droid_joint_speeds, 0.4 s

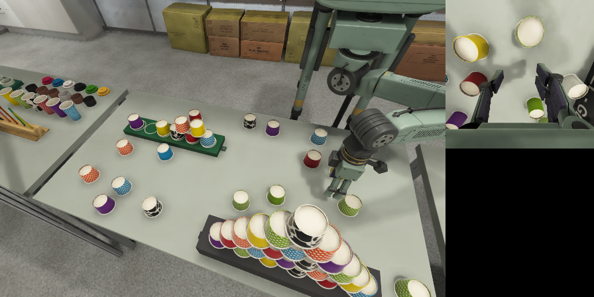R joints -61 99 75 119 -106 -98 30, 632 -1 908, 0 -1 -100, 100 -1 0, 62. Torso joints 608. Base. Camera 1037 -183 1517, -57 -25 -78, -33 94 -7

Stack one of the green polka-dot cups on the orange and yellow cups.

[-0.30, -0.11, 0.06, -0.12, 0.14, -0.03, 0.44, 0.48, -0.001, 0.000, 0.000, 0.000]
